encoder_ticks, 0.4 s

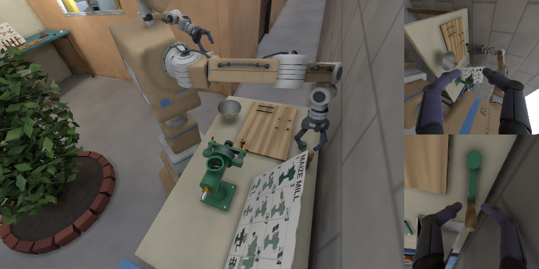R joints 94 51 -121 62 -75 7 144, 371 -558 88, -15 -16 -97, 74 -68 0, 36, tips 0 -27 146, 0 26 147. L joints 79 71 -81 131 -26 17 -91, 342 122 326, 16 -91 -39, 26 -34 90, 41, tips 0 29 146, 0 -29 146. Torso joints 513. Base. Camera -186 -816 754, 26 65 -72, 85 -50 -14
3116,2632,666,2753,1194,2132,3689,36,0,-27,146,0,26,147,2951,2859,1127,3533,1751,2246,1013,41,0,29,146,0,-29,146,513,0,0,2048

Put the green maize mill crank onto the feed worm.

3087,2609,661,2718,1211,2142,3690,36,0,-26,146,0,26,146,2952,2859,1127,3533,1750,2247,1013,41,0,29,146,0,-29,146,513,0,0,2048
